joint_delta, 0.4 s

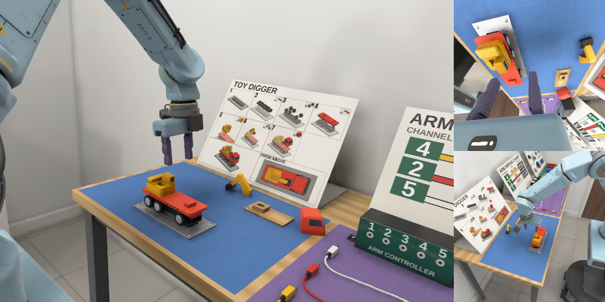R joints -41 41 -29 101 3 53 82, 548 168 124, 1 -13 -99, 100 1 1, 51. Torso joints 505. Camera 27 -361 372, 75 59 -30, 64 -77 7

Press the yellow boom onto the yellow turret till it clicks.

R692568606359554542318473
